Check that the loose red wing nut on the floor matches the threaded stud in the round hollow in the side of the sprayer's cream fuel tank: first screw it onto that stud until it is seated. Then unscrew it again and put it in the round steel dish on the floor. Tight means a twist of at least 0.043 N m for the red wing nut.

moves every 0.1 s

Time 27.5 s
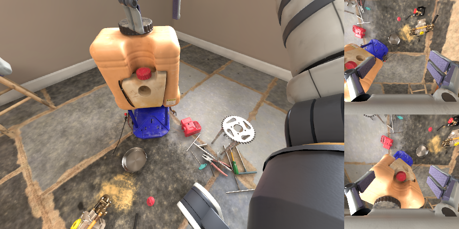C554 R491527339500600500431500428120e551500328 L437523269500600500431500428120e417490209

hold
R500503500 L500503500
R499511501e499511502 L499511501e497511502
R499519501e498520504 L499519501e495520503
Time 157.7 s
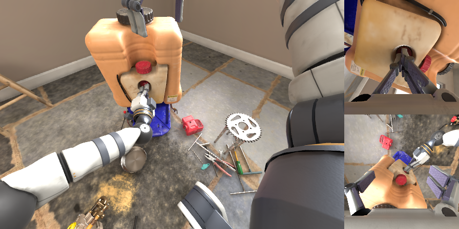C553 R487526341500600500430500428120e547498332 L464586350489508599446416501000e434552245

L502498501506495442500
L501497501506495442500
L500497502506495442500
L499497502506495442500e509527486
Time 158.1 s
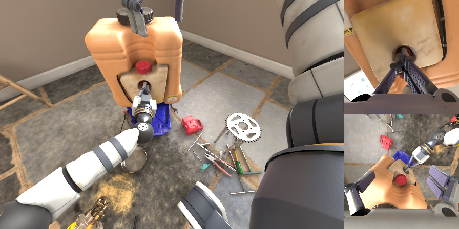C553 R487526341500600500430500428120e547498332 L465585350489509599402481491000e434562240

L499497502506495443500
L498497502506495442500
L497498502506494442500e517525488
L497498502506494442500
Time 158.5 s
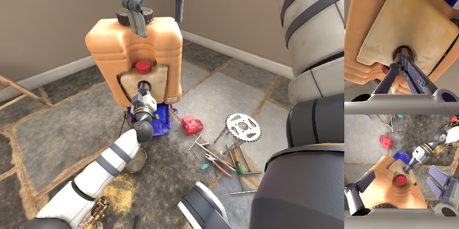C553 R487526341500600500430500428120e547499332 L465584351489509599420558486000e439573234

L496499502506495446500
L497500502504497464500
hold
L499501501500499497500
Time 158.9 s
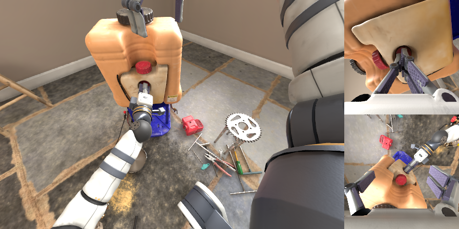C553 R487526341500600500430500428120e547498332 L464583351489509599459590487000e444578232

hold
hold
hold
L499501499
L499501497500500503500
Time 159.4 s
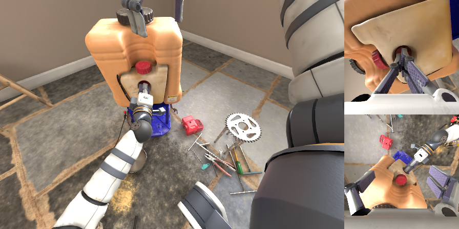C553 R487526341500600500430500428120e547498332 L464584350489509599459590487000e444578231

L501501497498502523500e491495501
L502501498495504545500
L501502499494505557500
L500503500494505559500e482475513
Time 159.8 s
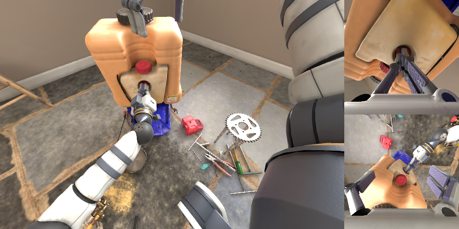C553 R487526341500600500430500428120e547498332 L465584349488508599414548486000e438573234

L500503500493506560500
L501503500493505560500e488473513
L500503500493505560500
L500503500493505559500
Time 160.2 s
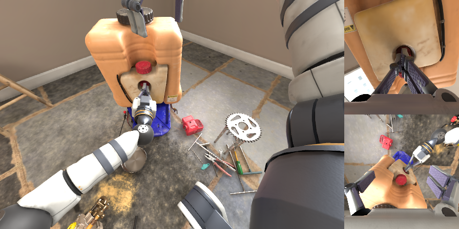C553 R487526341500600500430500428120e547498332 L465585349489508599407465492000e434562239

L498502501493505559500e496472514
L498502501493505558500
L498502501493505559500
L497501500494505560514
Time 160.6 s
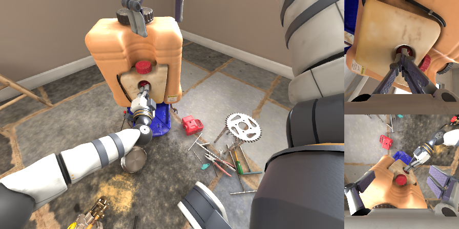C553 R487526341500600500430500428120e547498332 L464586349489507599463407503000e433550245

L497500500493505560512e507471513
L498499500494504556500
L499498501500502536500
L501496501507501515500
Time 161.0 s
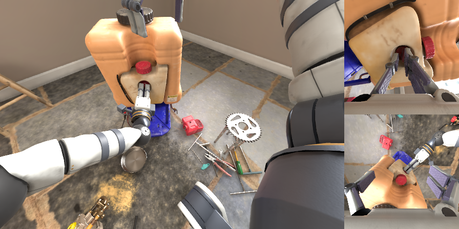C553 R487526341500600500430500428120e547498332 L463586350490504599527404506012e436541250

L501498501506500503500
L501499501
hold
L500500500500500499500
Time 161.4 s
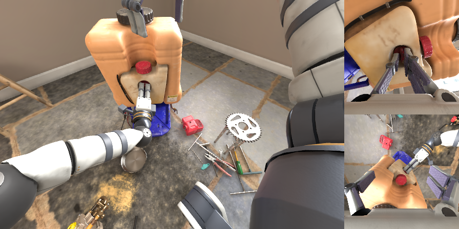C553 R487526341500600500430500428120e547498332 L464585350490500599528404503012e438543250

hold
hold
hold
L500500501501500496500
L500500503501500493500
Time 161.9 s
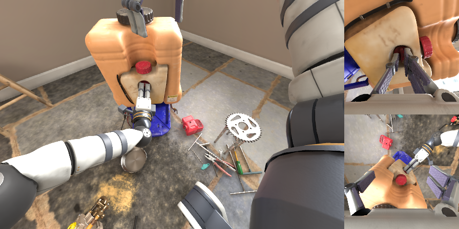C553 R487526341500600500430500428120e547498332 L464585350490499599526403502012e438543250

L500500504500500494500
L500500504
hold
hold
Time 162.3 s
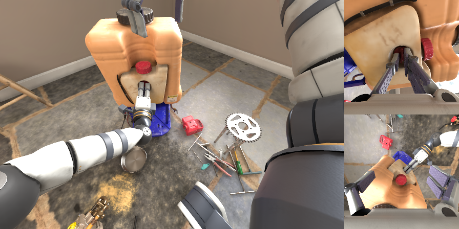C553 R487526341500600500430500428120e547498332 L463585351490500599521402502012e438544250

L500500502501500500494
L500500502501500500494
L500500502500500500494
hold
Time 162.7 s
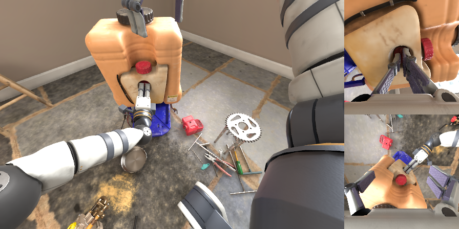C553 R487526341500600500430500428120e547498332 L463585351490500599520402502005e438544250

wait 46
L500500501
hold
L500500500500500498500
L500500500501500488500
L500500500502500477500
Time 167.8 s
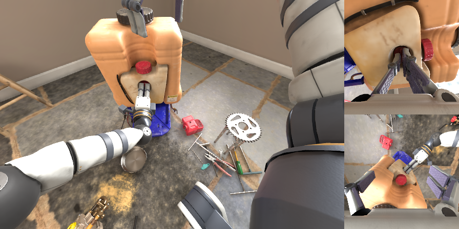C553 R487526341500600500430500428120e547498332 L463585351490500599514401501005e438545250

L500500500503500471500
L500500500503500471500e495514493
L500500498502500482500
L500500497501500493500
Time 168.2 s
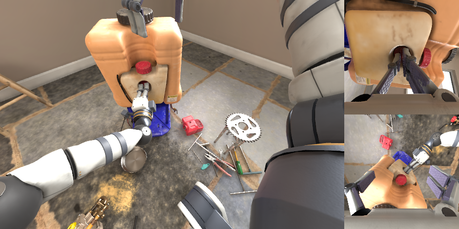C553 R487526341500600500430500428120e547498332 L463585351490500599479402497005e436549247

hold
hold
hold
L500500498
L501500495
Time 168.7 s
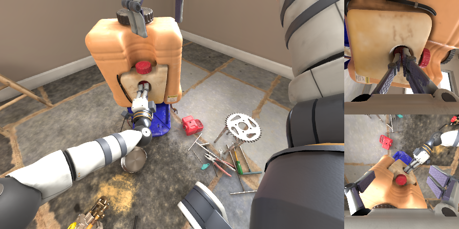C553 R487526341500600500430500428120e547499332 L464585350490499599478403497005e435549247

L501500491
L501500488
L501500485
L501499482
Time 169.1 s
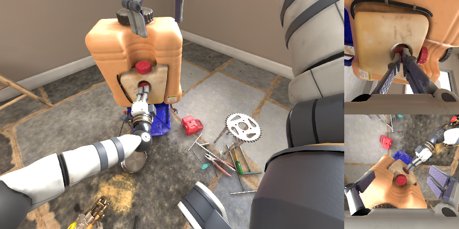C553 R487526341500600500430500428120e547499332 L464585345490500599478403497005e432549246

L501499478
L503500476
L502501479
L501502482499500499500
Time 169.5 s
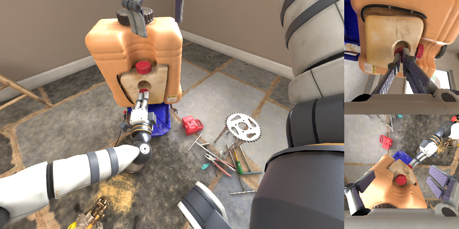C553 R487526341500600500430500428120e547499332 L465585336490500599478403497005e428548243

L499505480496499494500e487503490
L497509475492499490500
L494513472489498487500
L492516472488498486500
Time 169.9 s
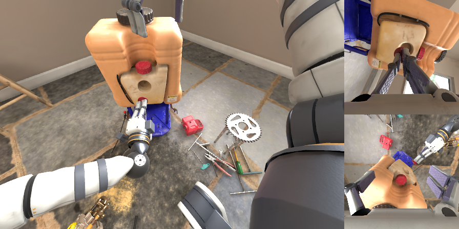C553 R487526341500600500430500428120e547498332 L464589326489511599466406507005e421548238

L491520473487497486500
L489523474487497485500
L488524476487496485500e484504482
L488525477487495486500e486505482
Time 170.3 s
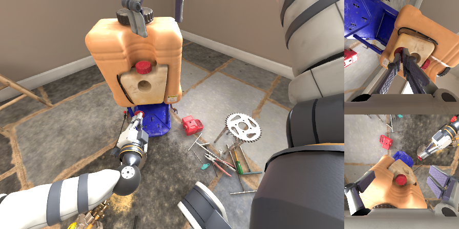C553 R487526341500600500430500428120e547499332 L460597316489531595447418520005e414548232

L488527479486494486500
L487528479486494486500
L486528481487493487500
L487528482487493487500
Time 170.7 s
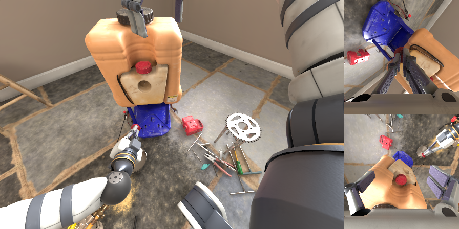C553 R487526341500600500430500428120e547499332 L455608307489550586430434529005e410549225

L487529483487492488500e494504489
L487530483486491488500e495505490
L487530485486491488500
L487530486486490489500
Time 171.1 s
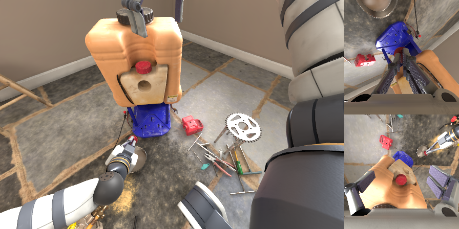C553 R487526341500600500430500428120e547499332 L449620300489566574417453530005e408551221

L488531487487490489500
L489531488487490490500
L489532490486489491500e503505501
L490532491486489491500
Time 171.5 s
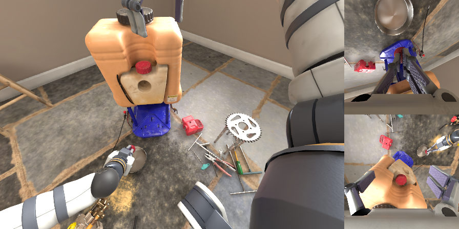C553 R487526341500600500430500428120e547498332 L445633295490580559407471524005e409552221

L490533492486488491500
L490533494487488492500
L492534496486488493500
L493534497486488494500
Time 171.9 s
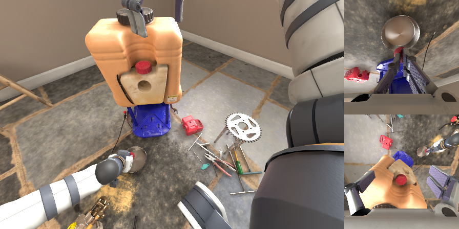C553 R487526341500600500430500428120e547498332 L441648293492591541402486512005e413556226

L495529500488488495500e519513513
L497524502490490496500
L499518502493493497500
L500512501495495498500
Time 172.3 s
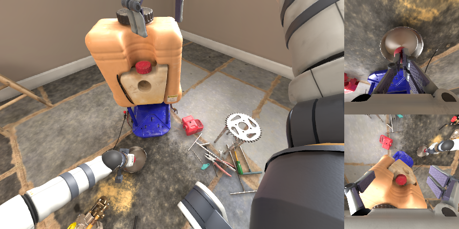C553 R487526341500600500430500428120e547498331 L439658293494596526400494499005e421560231

hold
L500502500
hold
hold
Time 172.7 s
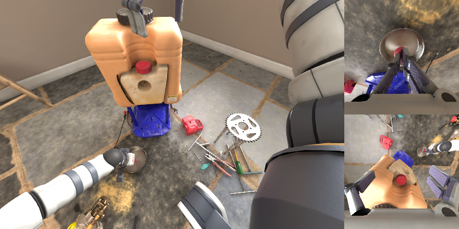C553 R487526341500600500430500428120e547498332 L439660294494597524400494497005e422562231

hold
L500508499
L500518498
L501527498
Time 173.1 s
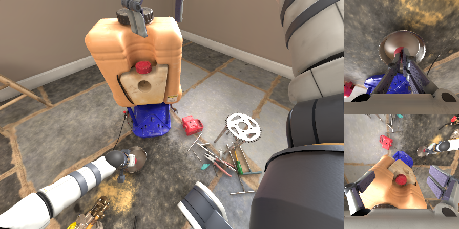C553 R487526341500600500430500428120e547498332 L439664293494597524400495497005e424564231

L501529498
L500525499
L500519500
L500511500
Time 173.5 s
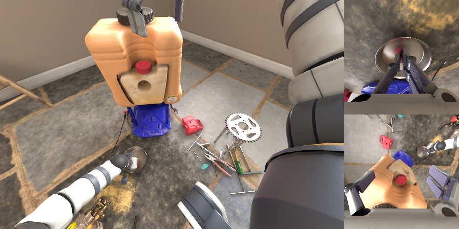C553 R487526341500600500430500428120e547498331 L440674293494597524400495497005e432570232

L500506500
hold
hold
hold
L500501500500500500518
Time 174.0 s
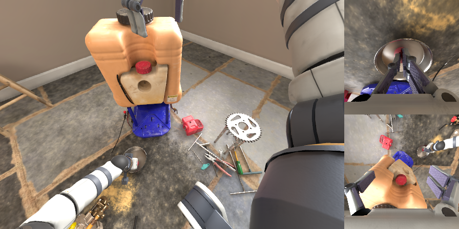C553 R487526341500600500430500428120e547498332 L440675293494597524400494497005e433571232

hold
hold
hold
hold
